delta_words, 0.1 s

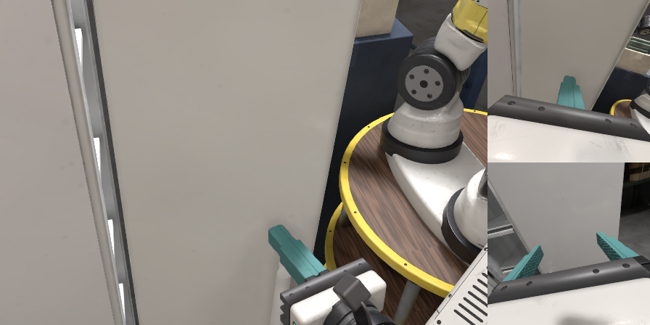R -62 425 1000, -97 20 -17, -17 -1 99, 110. L 70 562 478, -45 14 88, 89 -2 46, 0. Camera 1723, 3 67 74, 100 -4 0

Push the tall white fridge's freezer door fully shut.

R right 0 tipaway 0 L right 1 away 5 tipaway 0
